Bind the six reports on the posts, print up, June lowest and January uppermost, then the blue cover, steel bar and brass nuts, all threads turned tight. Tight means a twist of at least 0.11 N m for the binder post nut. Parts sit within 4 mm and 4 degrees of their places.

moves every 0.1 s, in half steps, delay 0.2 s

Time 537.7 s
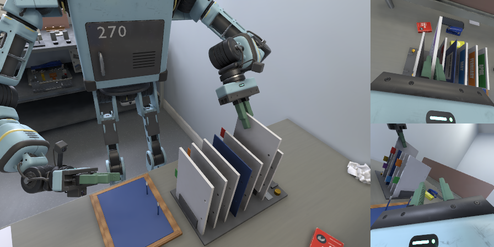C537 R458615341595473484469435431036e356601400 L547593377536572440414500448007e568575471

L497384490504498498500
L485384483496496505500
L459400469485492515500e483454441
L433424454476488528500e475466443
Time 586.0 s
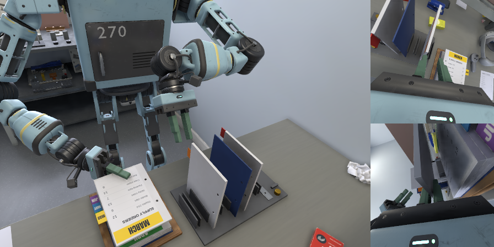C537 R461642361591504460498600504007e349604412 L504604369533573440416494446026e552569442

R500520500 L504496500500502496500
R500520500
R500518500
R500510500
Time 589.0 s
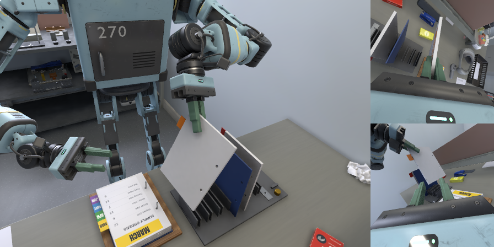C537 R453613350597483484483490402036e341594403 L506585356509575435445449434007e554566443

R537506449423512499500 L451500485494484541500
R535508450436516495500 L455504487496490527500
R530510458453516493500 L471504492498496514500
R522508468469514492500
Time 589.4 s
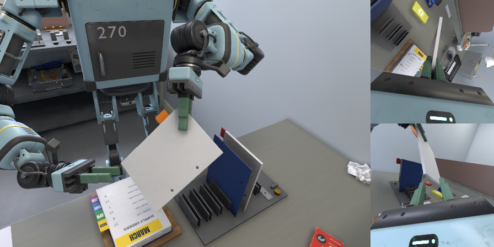C537 R460614340596475487475445420036e358601400 L497584353496574432468435431007e549573442

R511506483486508494500 L500498500500500500500
hold
R500500500500500500500
hold
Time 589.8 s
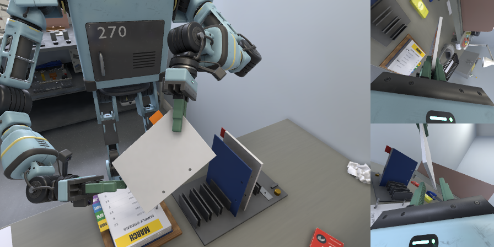C537 R463616336594469485468435431036e367604399 L496585353495574433469435431007e548573441

R504498500
R528490497
R553484493501500502500
R558482490
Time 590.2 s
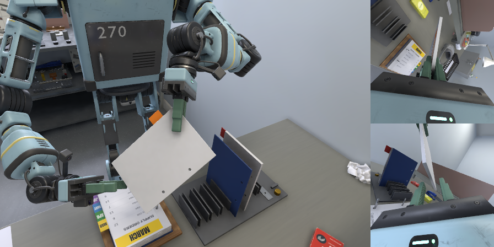C537 R465615335594469485468435431036e368603399 L495585353496574433469435431007e548573441

R550484492
R534490496
R520494499501502502464
R510496497
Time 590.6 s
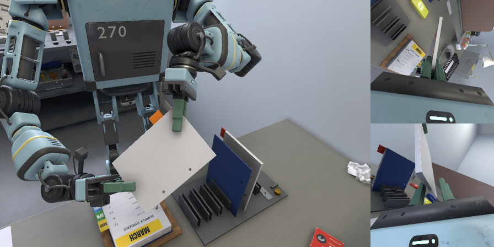C537 R476611334594470485468435431036e376603396 L496585353496574433469435431007e548573441

R504498498500500500500
R500500500
hold
hold
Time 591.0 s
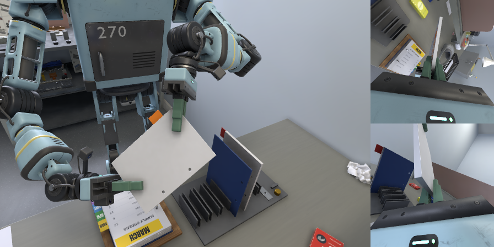C537 R477611334594470485468435431007e376603396 L495585353496574432469435431007e548573441

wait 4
L500500500500500500537
hold
hold
hold
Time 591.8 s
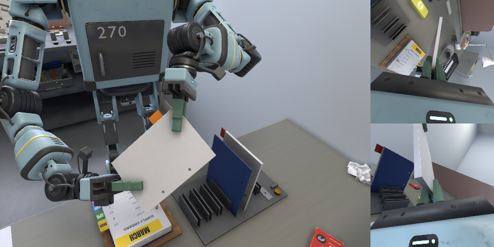C537 R477611333594471484468435431007e376603396 L495585353495574432470434431015e548574441

hold
hold
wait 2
R495506498 L500496504
R483518493 L500486513
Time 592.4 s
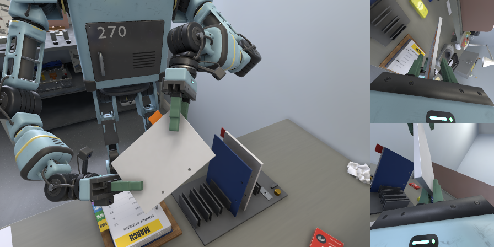C537 R477611333594470485468435431007e376603396 L495585353495574432469435431044e548573441

R467532484 L501480520
R452544477 L502478521
R438538480521498498500 L501484515
R429512489558492495500 L501492506
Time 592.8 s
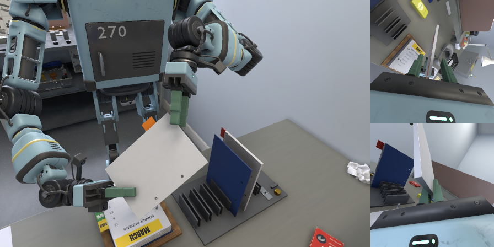C537 R470618330594470485468435431007e377602395 L496581356495573432469434431044e549572442

R426490505585486490500 L493508504502500499500
R433480519592484486500e400478511 L483528507505502502500
R446486530592484486500 L476550510511504503500
R458494540592488486500 L470566511513504502500
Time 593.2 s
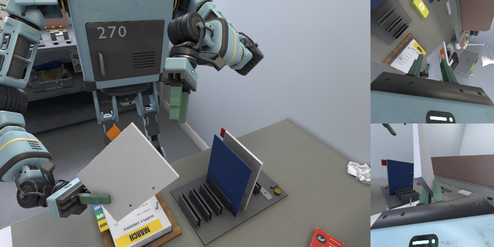C537 R454617332594475476474492404007e359600398 L493584358494575435469436429044e549573442

R472506546591492484500 L463576515515506503500
R485516549591494484500 L459580517516506505500
R497528551589496485500 L461580516515506503500
R509538552587498486500 L463576515515506503500
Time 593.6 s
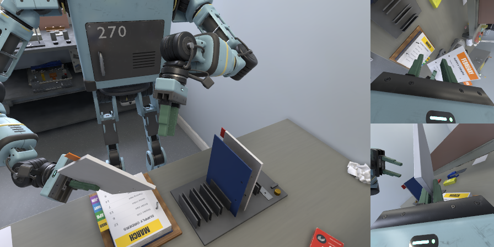C537 R449619340593483468481552417007e344596403 L487599361490581443468443424044e545579443

R518546552586500487500 L468566512515504503540
R521550550581500487500 L474550511511504503540
R523548544568498487500 L480538508508504503540
R523542535554498490500 L486530507505502502537
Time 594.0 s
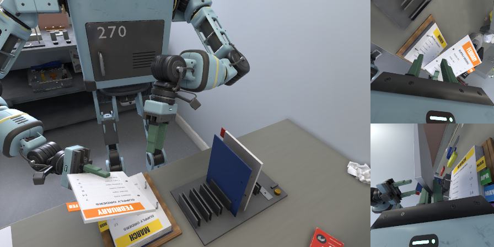C537 R452629351592497462489594467007e341597408 L479613363486587452467450420059e540584443

R520530526538500491500 L488522504504500500500
R514524518526500493500 L491518505504500500500
R509518513518500495500 L493512504503502501500
R509510509512500496500 L496510502
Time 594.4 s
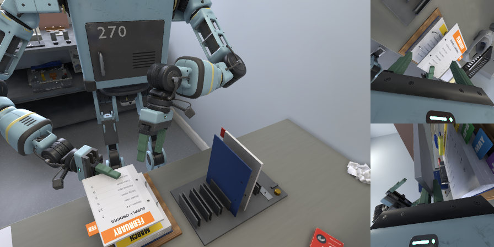C537 R456637357593504462496600499007e344600408 L477618364485588455466453418096e538586443

R505506506505500497500 L498506501
hold
R500500500
hold
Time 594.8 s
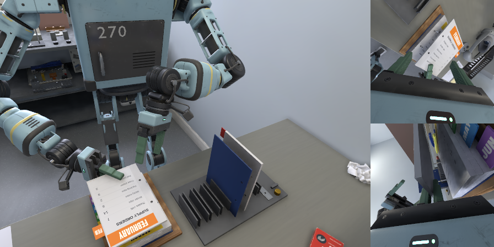C537 R457638359593504463497600505007e345600409 L476620365485588456466453419096e537587443

hold
R500498500500500500500
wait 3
R514500511 L525492514501504488460
R526500520497502499500 L554486531499510476460
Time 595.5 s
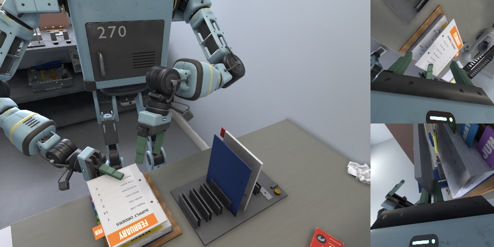C537 R457638359593505463497600505007e345600409 L476620365485588456466453419096e537587443

R522500516 L580478546497512463460
R507502505 L596476554498512456460
R500504500 L605468554500512453462
R500506500 L606468553502514452500
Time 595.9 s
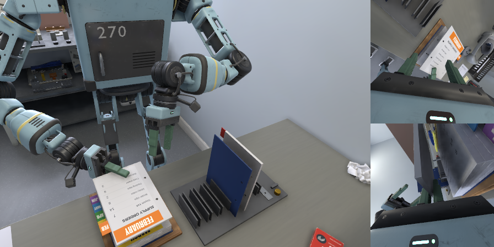C537 R461639361592504462497600505007e347603411 L489616372500589455451461422056e548581448

R500506500 L609464545499518451500
R500510500 L611464535498524449500
R500512500 L600468520497528454500
R500516500 L586474505491530462500
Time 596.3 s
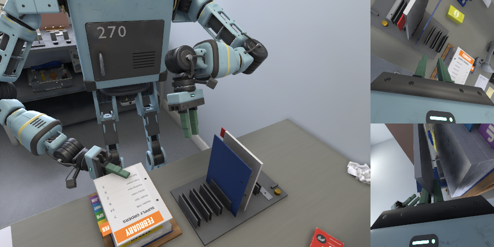C537 R461641361592504462498600504007e348604411 L515608383529582451429485432026e562571455

R500514500 L565478495491526473500
R500514500 L547484491493520481500
R500514500 L526490493
R500516500
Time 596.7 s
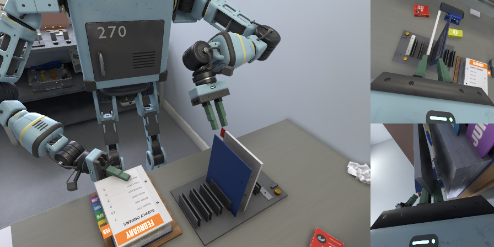C537 R461643361592504462497600504007e349604411 L529604384536573441416498446026e570564465

L500500500500500500500
hold
hold
hold
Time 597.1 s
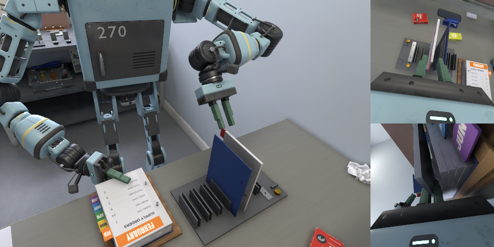C537 R461646361592504462497600505007e350605411 L532603383536571440414499448026e571564466

hold
L497502499
hold
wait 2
R500496500500500500510 L514524479
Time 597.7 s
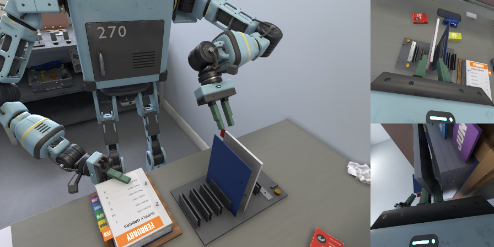C537 R461646361592504462497600505007e350605411 L531603383536571440414499448026e571564466

R500494500500500500507 L524546460
R500500500500500500500 L526552455
R498500501 L520542460
R483500507 L516528474
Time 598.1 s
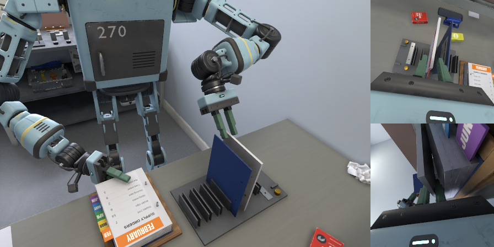C537 R461645361592504462497600505014e350604411 L535611376536571440415499448026e569566465

R463500515 L511518486499500498474
R433500528 L503508494
R416498534 L499502498
R433482528
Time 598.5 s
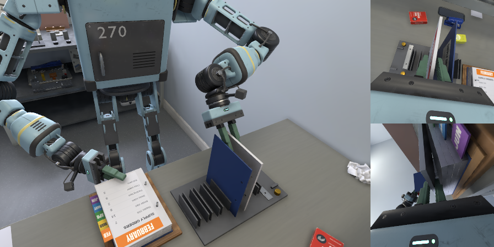C537 R453645364592504462497600504014e343602413 L538616372536571440414500448008e568568463

R463462515496500500500
R479452499468498508500
R485450488438496514500 L502496499
R489452479420496519500 L500482500
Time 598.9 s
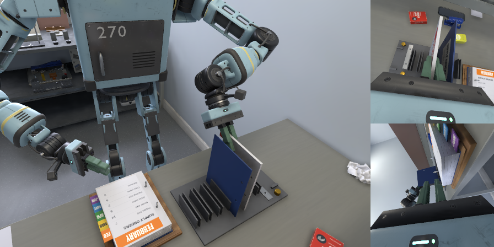C537 R443638368592503462495600494014e333596416 L538615372536571440414500448007e568568463

R493456474414496520522 L500462500
R500458469411496519500 L500430500
R503460462410496522500 L500404500
R509462457412498521500 L504390500
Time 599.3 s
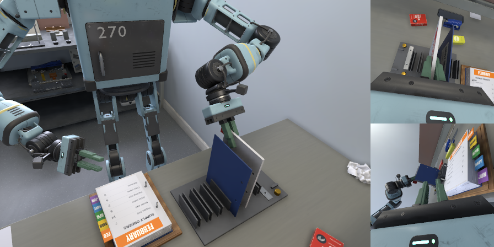C537 R441628363594494466482575436033e332595416 L538607372536571440414500448007e569565463

R515466451411500519500 L508392503503500496500
R525468449410500517500 L509402504504498495500
R532472445411502515500 L506410503504496498500e503450485
R541476445412504509500 L501406502501494502500
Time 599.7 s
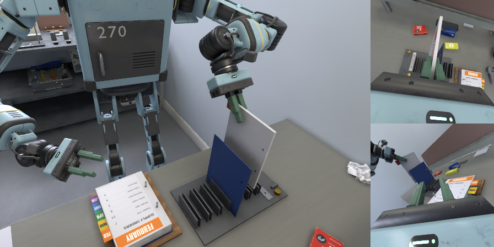C537 R445620352596488473475515404036e337596410 L539584373538572441415503448007e571554461

R551480446414504504500 L493396499499492507500
R555486454425506498500 L471400492498490517500
R554492461437506496500 L450414481493488526500
R547498469454506494500 L423454465488486538500
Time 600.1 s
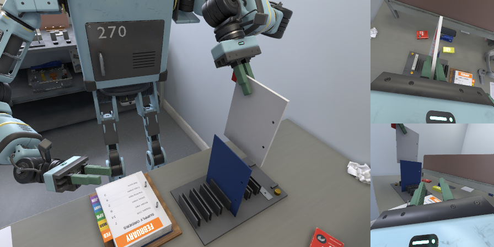C537 R455616341595476481472455415036e353602404 L537563373536574444418497443007e570544455

R539496475468504494500 L406498454485486546500
R523500488483502498500 L405538452485486546500
L413558453485484541500
L417572457483482541500
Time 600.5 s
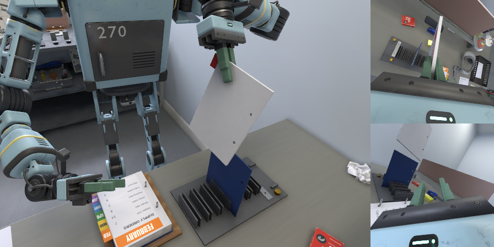C537 R463615336594469486468435431036e367604400 L518561364518578440430467436007e562547445

L422574462483480541500
R500500500 L435570471486480539500
L448562478491482534500
L460552484497488529500
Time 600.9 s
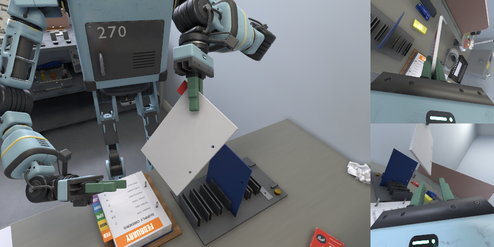C537 R463616336594469485468435431036e367604400 L502576356504574433454442433007e554562441

L472540490501494524500
L486520494501496515500
hold
hold
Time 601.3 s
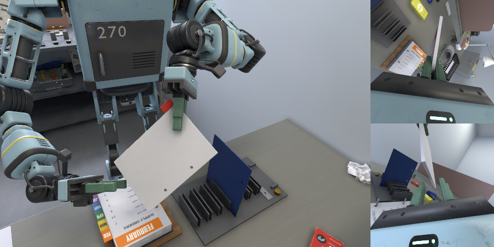C537 R463615336594469485468435431036e367604400 L495585353496574433469435430007e550570441

hold
hold
R529490494
R556482491
R562480493
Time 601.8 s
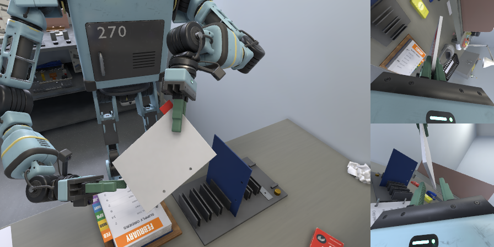C537 R465615335594469485468435431036e368604400 L495585353496574433469435430007e550570441

R551486494
R535488493
R522492495500500500464
hold
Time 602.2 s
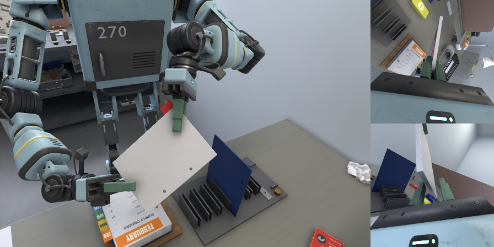C537 R477611334594469485468435431036e377603397 L496585353496574433469435430007e550570441

R503498501 L500500500498500501500
hold
hold
hold
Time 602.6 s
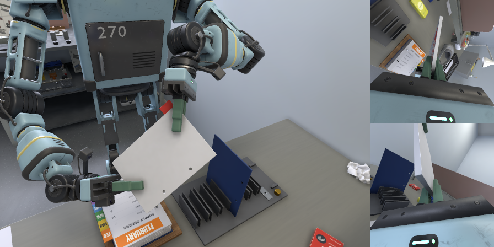C537 R477611334594469485468435431007e377603396 L495585353495573432470434431007e550570441

hold
hold
hold
hold
L500500500502500499537
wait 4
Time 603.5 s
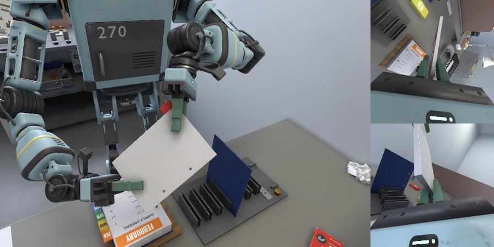C537 R477611334594469485468435431007e377603396 L495585353496574433469435430034e550570441

hold
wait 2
R494506497 L500496504
R482518491 L500486513
R468532485 L501480520
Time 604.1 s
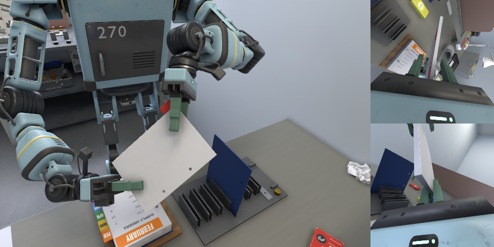C537 R477611334594469485468435431007e377603396 L495585353496574433469435430044e550570441

R453544479 L501478520
R438532480522496495500 L501482515
R422498489558490490500
R420476503583486486500 L495508503501502502500
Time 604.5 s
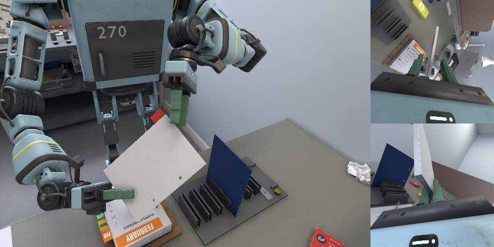C537 R469619330594469485468437429007e377603396 L496581357496574433469435431044e552568442

R430470518591486484500e391482520 L483530507505502502500
R447476532591488484500 L476550510510504502500
R459484544589494485500 L468564512513504502500
R474500554589498485500 L463578515515504503500
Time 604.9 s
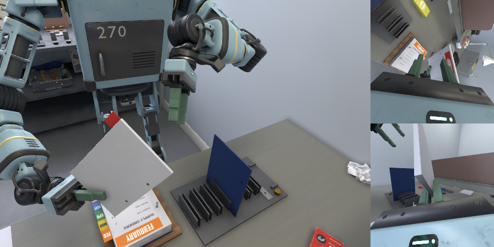C537 R452613333592472473473502404007e354600400 L493586358494576436469437429044e550571442

R488512563587500484500 L459580517516506505500
R502528564586498483500 L461580516516506505500
R514544562587494482500 L463576515515506503500
R522556556586490483500 L468566512513504502540
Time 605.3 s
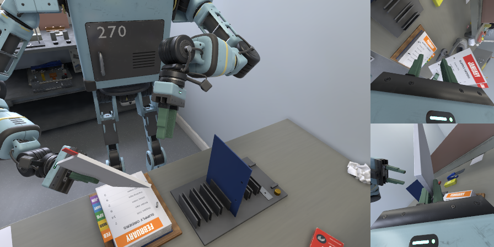C537 R449616344590483460476558422007e341599411 L485601361489582444468444424044e545578442

R526562550581488483500 L473552509511504503540
R525558539570490486500 L480540508508504503540
R520550526554494490500 L486530507507502501536
R515538515538498491500 L489520506
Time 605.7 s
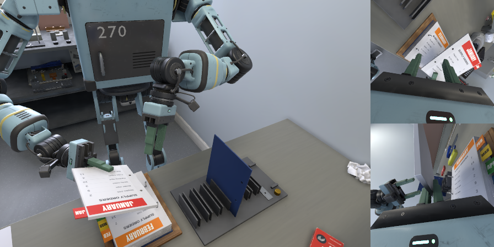C537 R453628355592498460490596472007e341599411 L479614363486587452466451420068e541582442

R513528511528500492500 L493516504503502501500
R508522507519502497500 L493514504503502501500
R506516503512502498500 L495510503503500501500
R504510503508502498500 L496506502
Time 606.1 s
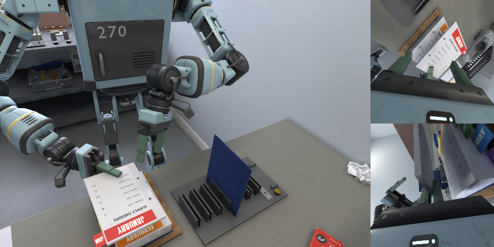C537 R457636358592503462496600500007e344601410 L477619364485588455466453419096e539583442

hold
hold
hold
hold
